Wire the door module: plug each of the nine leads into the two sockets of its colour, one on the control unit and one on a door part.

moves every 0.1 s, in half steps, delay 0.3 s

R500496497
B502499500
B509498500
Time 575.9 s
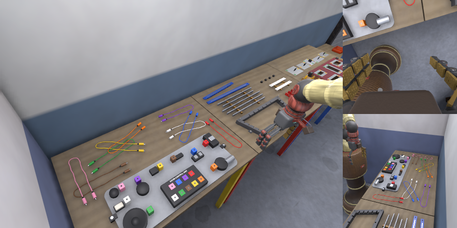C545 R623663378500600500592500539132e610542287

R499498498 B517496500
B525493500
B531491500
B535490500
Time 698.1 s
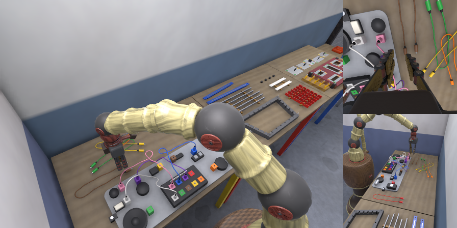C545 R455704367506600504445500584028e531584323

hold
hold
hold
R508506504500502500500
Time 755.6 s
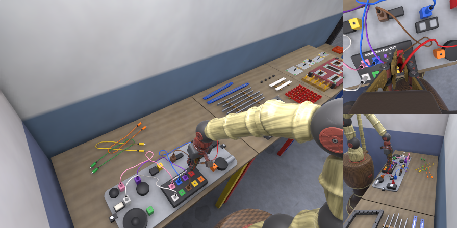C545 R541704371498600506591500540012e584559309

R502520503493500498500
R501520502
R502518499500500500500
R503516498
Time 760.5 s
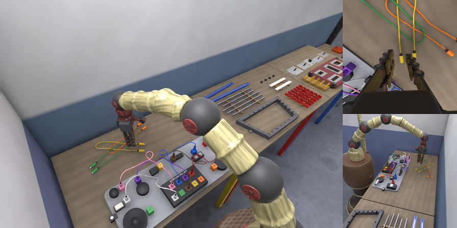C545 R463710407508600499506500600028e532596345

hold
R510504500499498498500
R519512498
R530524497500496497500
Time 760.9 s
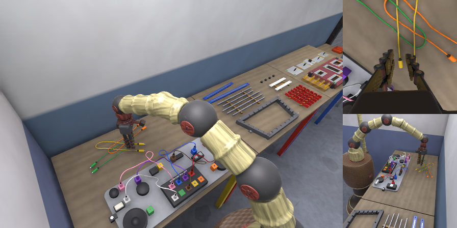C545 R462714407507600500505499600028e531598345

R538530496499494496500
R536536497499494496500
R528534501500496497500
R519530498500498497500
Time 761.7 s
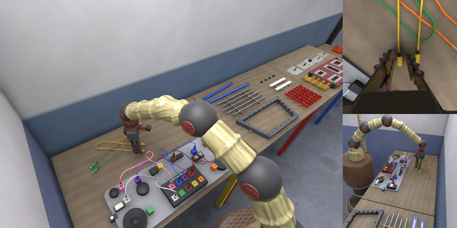C545 R471726407511599500499500600028e532600347

hold
R502502499500500500484
hold
hold
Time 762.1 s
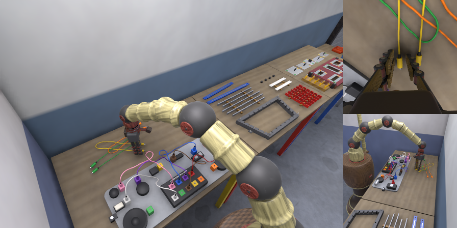C545 R471728407511599500499500600028e531602348

hold
hold
R503500500
hold
hold
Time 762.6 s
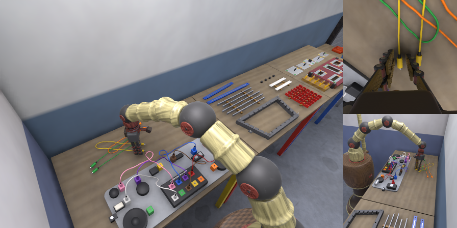C545 R471728407511599499499501600026e531602348

hold
hold
R501484494503502500500
R495464487504504502500
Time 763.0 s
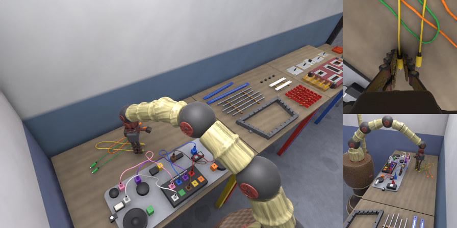C545 R471728407511599499499501600013e531602348

R481430472505512503500
R471404459507518505500
R462388451506520508500
R461386450506522508500
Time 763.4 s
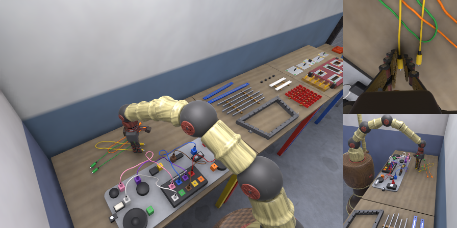C545 R469721404510600501504498600013e532597344

R459386448506524508500
R459388448506524511500
R459386451508522517500
R459384451510522520500
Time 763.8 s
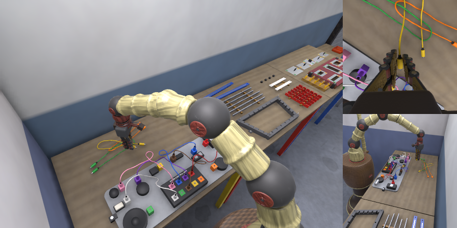C545 R462701395505600505518494598013e535587336

R462384451511522527500
R461382454512522531500
R465380459510520533500
R464378464506520533500
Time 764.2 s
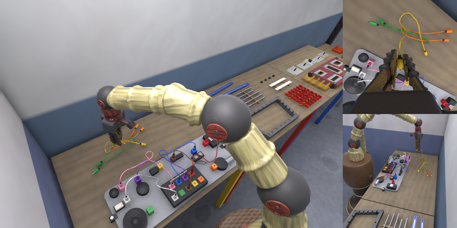C545 R452677384494599513536490593013e541575324

R467376467503520533500
R469374471502520534500
R472374471500518533500
R473374473497518532500
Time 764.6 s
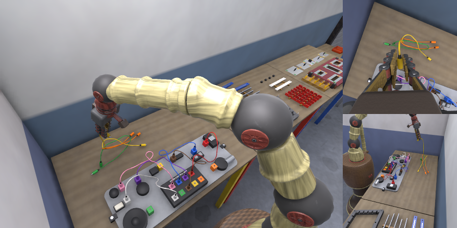C545 R443651375473594522552495585013e553565312

R473372473495518529500
R472372474493516526500
R475372474490516523500
R480374478488516517500
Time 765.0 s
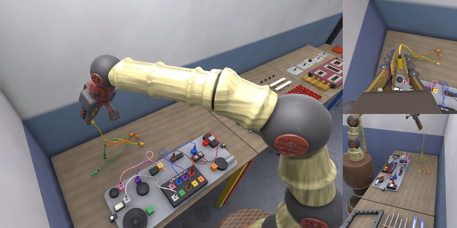C545 R437624369455585526563510577013e563559305

R488372484489514511500
R499372493492510506500
R521378511497506502500
R543390530503504500500
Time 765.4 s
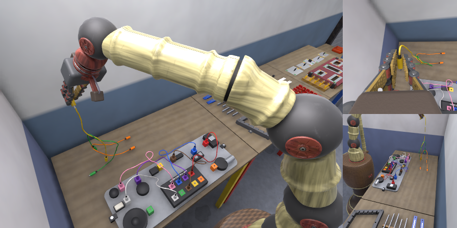C545 R431597364446580526570525567013e565556303

R568412551506504498500
R586436565509504495500
R595466576511504494500
R599488578511504494500
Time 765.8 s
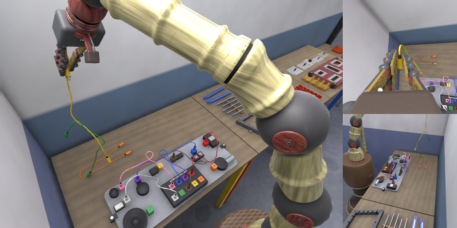C545 R438571370447580529573526563013e562556306

R602504578509504493500
R603512579511504491500
R601516581511506491500
R603516579511506491500
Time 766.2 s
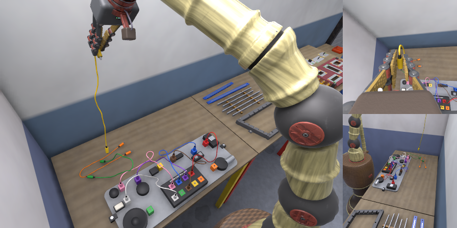C545 R456567386450580535575520563013e569554307

R602518578510506490500
R602520578510506490500
R601524581509504488500
R600526579509504488500
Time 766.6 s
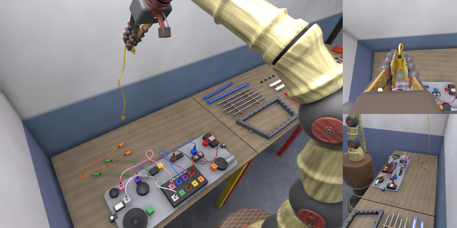C545 R478570403456579542578511562013e579552306

R598538576509506488500
R594550571509506488500
R582570563507504489500
R572586553507504492500
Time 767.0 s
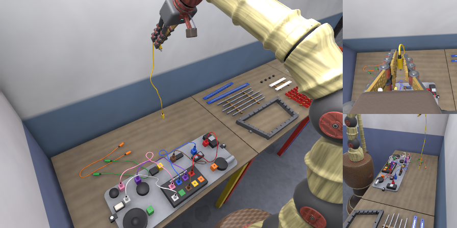C545 R499576421463580548580501560013e584552307

R556604540505504493500
R545614525502502493500
R533624513498502494500
R525626503493502495500
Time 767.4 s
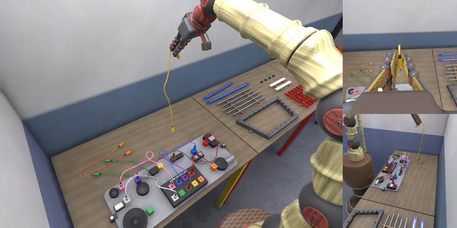C545 R515593435469580552582494558013e587552307

R519628495488500494500
R518626491484500492500
R518626491484500492500
R515626490482500494500
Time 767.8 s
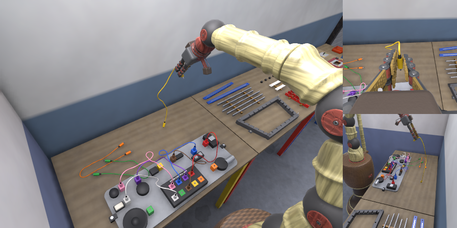C545 R521620437473582550582492557013e588553308

R515624490482500494500
R517626492482500494500
R516624495482498494500
R519624498482498494500
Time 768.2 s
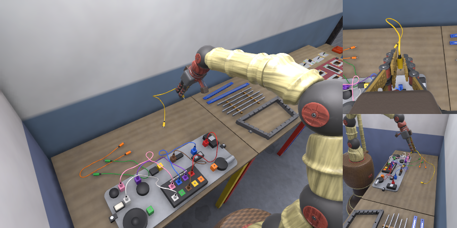C545 R524648435478589539581495558013e585557316

R520624502486500495500
R521624507489500496500
R523622507493500498500
R526620507497500500500
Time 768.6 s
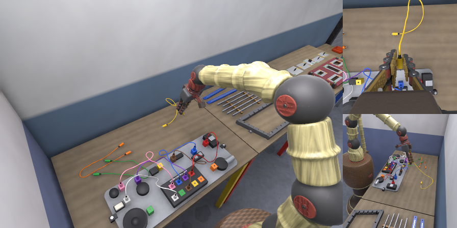C545 R528680435482595526581499559013e579565332

R532618498
R535610490
R532584485
R526554485
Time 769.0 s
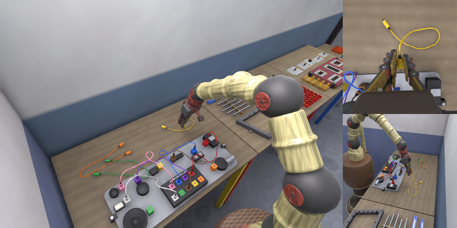C545 R532704437484596522581500559013e577573342

R515522490
hold
R502496499
hold
